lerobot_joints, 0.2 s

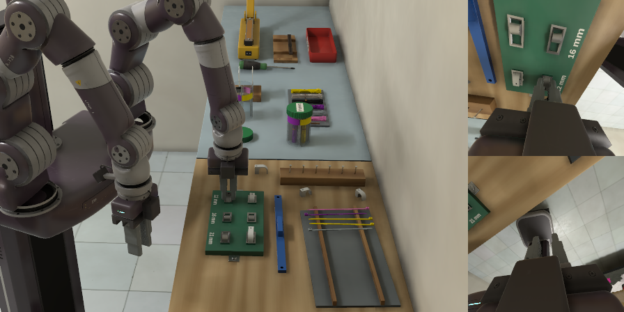R joints -5 -6 33 125 0 28 4, 306 -167 117, 0 0 -100, 0 -100 0, 24. L joints -4 14 35 117 -19 18 -46, 332 193 35, -4 10 -99, -92 -38 0, 12. Torso joints 656. Base. Camera 929 -1055 920, -37 79 -49, 91 42 0
{"right_j1.pos": -4.8, "right_j2.pos": -5.9, "right_j3.pos": 32.9, "right_j4.pos": 124.8, "right_j5.pos": 0.5, "right_j6.pos": 28.0, "right_j7.pos": 4.4, "right_grip.pos": 26, "left_j1.pos": -3.8, "left_j2.pos": 13.8, "left_j3.pos": 35.3, "left_j4.pos": 116.6, "left_j5.pos": -18.7, "left_j6.pos": 18.1, "left_j7.pos": -45.7, "left_grip.pos": 12, "t1.pos": 655.9, "forward.pos": 0.0, "left.pos": 0.0, "turn_left.pos": 0.0}

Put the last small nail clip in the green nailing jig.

{"right_j1.pos": -4.8, "right_j2.pos": -5.9, "right_j3.pos": 32.8, "right_j4.pos": 124.8, "right_j5.pos": 0.5, "right_j6.pos": 28.0, "right_j7.pos": 4.4, "right_grip.pos": 26, "left_j1.pos": -3.6, "left_j2.pos": 14.0, "left_j3.pos": 35.3, "left_j4.pos": 116.5, "left_j5.pos": -18.9, "left_j6.pos": 18.0, "left_j7.pos": -46.2, "left_grip.pos": 25, "t1.pos": 655.9, "forward.pos": -0.2, "left.pos": 0.0, "turn_left.pos": 0.0}
